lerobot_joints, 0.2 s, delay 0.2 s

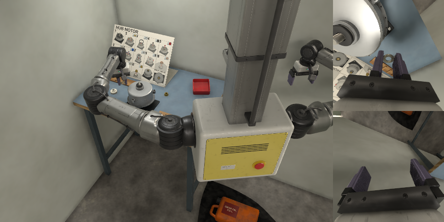R joints 101 82 -91 118 96 -98 37, 400 -433 1022, 0 0 -100, 0 100 0, 94. L joints 85 56 -81 75 87 -93 22, 592 456 956, 0 -1 -100, -7 100 -1, 25. Torso joints 271. Base. Camera -668 272 1922, 72 -3 -69, -8 -100 -4
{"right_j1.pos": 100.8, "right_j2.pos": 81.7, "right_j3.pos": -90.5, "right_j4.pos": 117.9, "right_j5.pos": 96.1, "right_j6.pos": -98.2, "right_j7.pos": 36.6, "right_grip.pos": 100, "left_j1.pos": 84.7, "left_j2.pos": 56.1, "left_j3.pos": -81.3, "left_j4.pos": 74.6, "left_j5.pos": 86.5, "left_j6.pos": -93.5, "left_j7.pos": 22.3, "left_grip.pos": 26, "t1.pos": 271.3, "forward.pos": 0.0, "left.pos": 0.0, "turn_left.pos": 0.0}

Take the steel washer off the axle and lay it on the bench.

{"right_j1.pos": 100.8, "right_j2.pos": 81.7, "right_j3.pos": -90.5, "right_j4.pos": 117.9, "right_j5.pos": 96.1, "right_j6.pos": -98.2, "right_j7.pos": 36.5, "right_grip.pos": 100, "left_j1.pos": 76.3, "left_j2.pos": 53.7, "left_j3.pos": -81.6, "left_j4.pos": 62.5, "left_j5.pos": 84.0, "left_j6.pos": -83.7, "left_j7.pos": 5.3, "left_grip.pos": 0, "t1.pos": 271.4, "forward.pos": 0.0, "left.pos": 0.0, "turn_left.pos": 0.0}
